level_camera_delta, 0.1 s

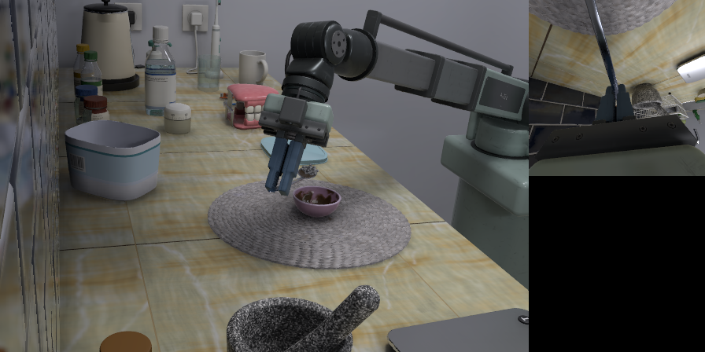R 42 352 851, -22 81 -55, 95 5 -31, 8. Camera 1397, 2 37 93, 100 -6 0

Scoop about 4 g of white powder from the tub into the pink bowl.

R509506496498502500492
